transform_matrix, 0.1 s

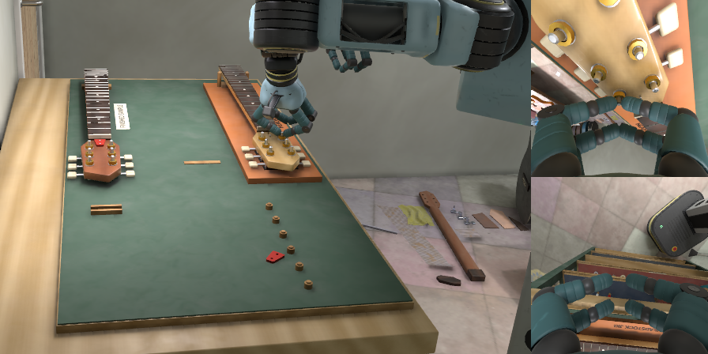R 474 -265 102, 0 0 -100, -78 63 0, 13, tips 19 -15 109, 19 15 109, -19 14 109, -19 -14 109. L 447 74 59, 6 -36 -93, 99 17 0, 4, tips 19 9 110, 19 -10 109, -19 -6 107, -19 6 107. Base. Camera -195 1331 574, 44 -81 -40, -86 -50 7
right matrix: -0.625 -0.780 0.002 0.474 -0.780 0.625 -0.001 -0.265 -0.001 -0.002 -1.000 0.102; gripper: 0.013; thumb: 0.019 -0.015 0.109; index: 0.019 0.015 0.109; middle: -0.019 0.014 0.109; ring: -0.019 -0.014 0.109
left matrix: -0.162 0.985 0.060 0.447 0.916 0.172 -0.361 0.074 -0.366 -0.004 -0.931 0.059; gripper: 0.004; thumb: 0.019 0.009 0.110; index: 0.019 -0.010 0.109; middle: -0.019 -0.006 0.107; ring: -0.019 0.006 0.107
base: 0.000 0.000 0.000

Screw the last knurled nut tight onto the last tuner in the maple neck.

right matrix: -0.625 -0.780 0.002 0.474 -0.780 0.625 -0.001 -0.265 0.000 -0.002 -1.000 0.102; thumb: 0.019 -0.015 0.110; index: 0.019 0.014 0.109
left matrix: 0.442 0.878 -0.182 0.432 0.813 -0.478 -0.334 0.076 -0.380 0.000 -0.925 0.059; gripper: 0.000; thumb: 0.019 0.003 0.105; index: 0.019 -0.001 0.103; middle: -0.019 -0.001 0.104; ring: -0.019 0.001 0.104
